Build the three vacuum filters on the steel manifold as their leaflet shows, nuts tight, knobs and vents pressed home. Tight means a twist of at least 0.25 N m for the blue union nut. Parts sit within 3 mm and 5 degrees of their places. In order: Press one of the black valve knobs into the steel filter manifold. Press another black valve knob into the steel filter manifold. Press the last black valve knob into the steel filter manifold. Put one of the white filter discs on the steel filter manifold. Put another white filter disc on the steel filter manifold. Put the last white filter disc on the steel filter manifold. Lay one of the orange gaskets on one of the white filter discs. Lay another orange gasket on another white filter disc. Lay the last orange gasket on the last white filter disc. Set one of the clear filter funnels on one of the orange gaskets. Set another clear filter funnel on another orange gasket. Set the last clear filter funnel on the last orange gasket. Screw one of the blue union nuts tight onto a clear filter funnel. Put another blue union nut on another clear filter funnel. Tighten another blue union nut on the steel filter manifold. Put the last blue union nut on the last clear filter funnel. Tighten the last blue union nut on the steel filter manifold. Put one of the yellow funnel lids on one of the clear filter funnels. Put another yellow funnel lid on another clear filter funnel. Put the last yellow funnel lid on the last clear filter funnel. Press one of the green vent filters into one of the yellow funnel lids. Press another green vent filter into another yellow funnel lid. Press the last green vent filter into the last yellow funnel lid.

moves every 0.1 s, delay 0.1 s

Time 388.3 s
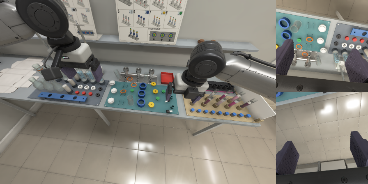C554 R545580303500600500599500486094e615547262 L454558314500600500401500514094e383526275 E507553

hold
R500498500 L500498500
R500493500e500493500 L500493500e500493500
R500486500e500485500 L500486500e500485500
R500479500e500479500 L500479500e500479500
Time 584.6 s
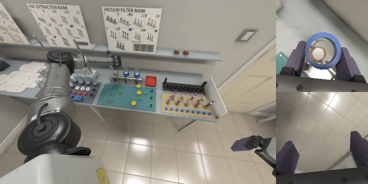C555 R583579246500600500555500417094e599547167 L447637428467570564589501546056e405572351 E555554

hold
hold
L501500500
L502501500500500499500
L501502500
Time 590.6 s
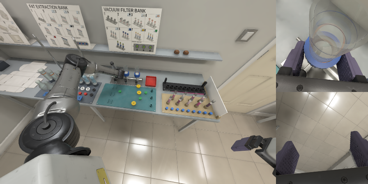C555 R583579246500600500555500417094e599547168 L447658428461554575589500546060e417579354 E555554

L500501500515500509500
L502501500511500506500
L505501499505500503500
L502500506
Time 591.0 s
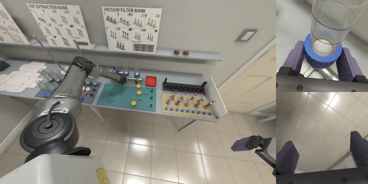C555 R583579246500600500555500417094e599547168 L448659428456534583589500546060e423584355 E555554

L494500520
L488500523
L488499511
L496499493
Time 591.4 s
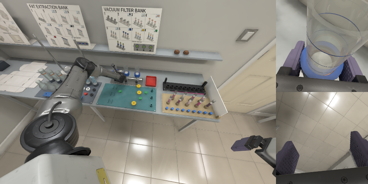C555 R583579246500600500555500417094e599547167 L444659434456534583589500546060e423585355 E555554

L506500477e495494500
L512501477
L512501489
L505501507
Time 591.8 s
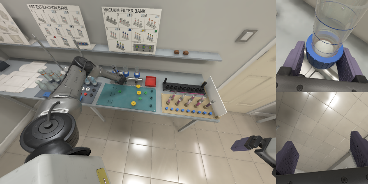C555 R583579246500600500555500417094e599547168 L448659427457534583589500546060e423584355 E555554

L494499523
L488499524
L488499512
L495500493
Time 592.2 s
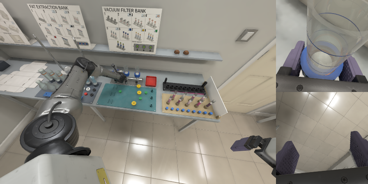C555 R583579246500600500555500417094e599547167 L444659434456534583589500546060e424585355 E555554

L505501477
L512501476
L512501488
L505501507
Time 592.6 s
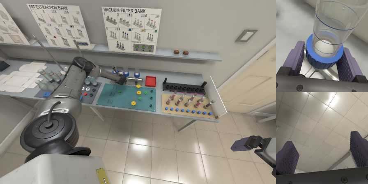C555 R583579246500600500555500417094e599547168 L448659427457534583589500546060e422584355 E555554

L494500524
L488500524
L488499511
L496499492
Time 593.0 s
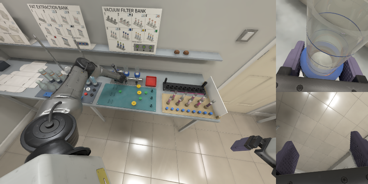C555 R583579246500600500555500417094e599547167 L444659434456534583589500546060e423585355 E555554

L506500477e494494500
L512501477e500495501
L512501489
L505501507
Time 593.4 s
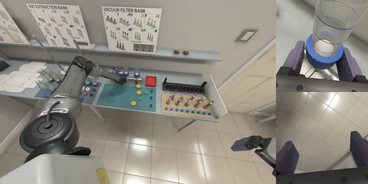C555 R583579246500600500556500417094e599547168 L448659427457534583589500546060e423583356 E555554

L494500523
L488500524
L488499511
L496499493
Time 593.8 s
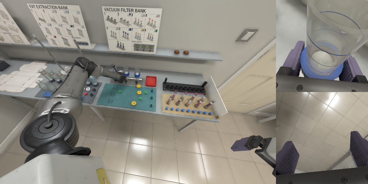C555 R583579246500600500556500417094e599547168 L445659434456534583589500547060e424585356 E555554

L506500477
L512501477
L512501489
L505501507
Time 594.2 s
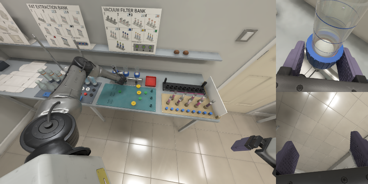C555 R583579246500600500555500417094e599547168 L448659427457534583589500546060e423584355 E555554

L494500523
L488499524
L488499512
L495499493
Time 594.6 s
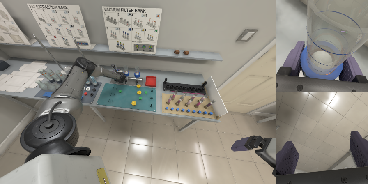C555 R583579246500600500555500417094e599547167 L444659434456534583589500546060e423585355 E555554

L506501477
L512501476
L512501489e507498502
L505501507
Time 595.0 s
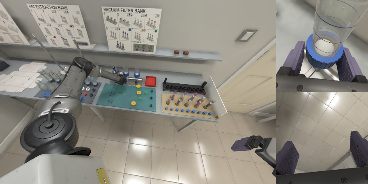C555 R583579246500600500555500417094e599547168 L448660427457534583589500546060e423584355 E555554

L495499524
L488499524
L488499511
L496499493
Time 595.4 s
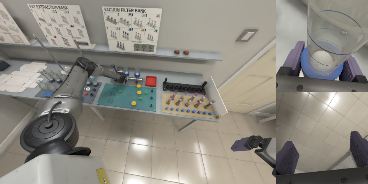C555 R583579246500600500555500417094e599547167 L444660434456534583589500546060e424585355 E555554

L506501477
L512501477
L512501489
L505501507
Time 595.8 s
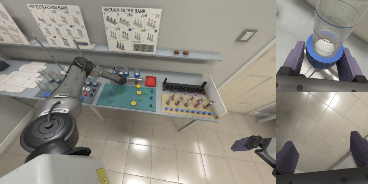C555 R583579246500600500555500417094e599547168 L448660427457534583589500546060e423584355 E555554

L494500523
L488499524
L488499512
L496500493
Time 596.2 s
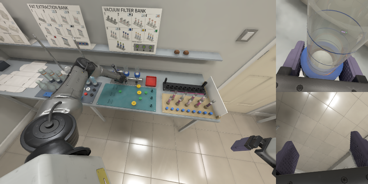C555 R583579246500600500555500417094e599547167 L444660434456534583589500546060e424585355 E555554

L506501477
L512501476
L512501488
L509501500e509500502
